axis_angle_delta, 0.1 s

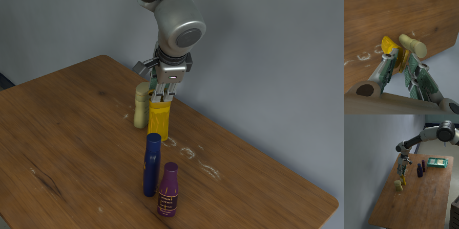R 884 248 157, 3 42 -91, 7 90 42, 26. Camera 595 -551 716, 30 74 -60, 94 -32 8

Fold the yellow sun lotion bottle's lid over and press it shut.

position: -0.1 -0.8 2.5; rotation: -1.00 0.03 0.00 3.4; gripper: 2.7
